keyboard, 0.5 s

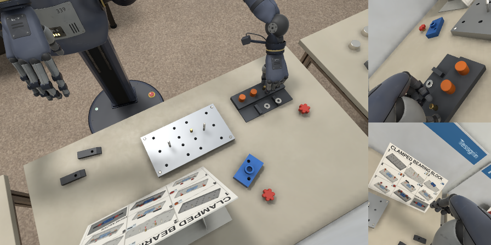R -295 421 322, 0 100 0, 26 0 -96, 96, tips 15 -12 123, 21 106 124, 4 106 125, -13 107 122, -28 104 102. L 270 789 500, 0 100 0, -11 0 99, 14, tips 15 -26 125, 15 -67 125, 7 -43 74, -10 -40 66, -21 -39 59. Base. Camera 825, -5 91 41, 100 5 0

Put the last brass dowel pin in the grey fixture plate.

L> x11 thumb 0 -9 0 index 0 6 0
